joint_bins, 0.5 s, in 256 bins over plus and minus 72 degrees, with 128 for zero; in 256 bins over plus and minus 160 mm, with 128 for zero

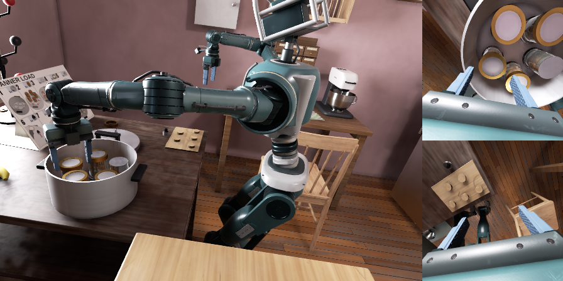R joints 129 63 -115 111 110 -95 45, 398 -299 286, -1 0 -100, 0 -100 0, 100. L joints 107 56 -121 67 -75 79 156, 526 463 158, -1 0 -100, -51 -86 0, 74. Torso joints 400. Base. Camera -23 942 588, 26 -86 -44, -93 -34 12

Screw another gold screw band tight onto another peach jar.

128 128 128 128 128 128 128 231 122 127 128 127 128 122 128 171 128 128 128 128
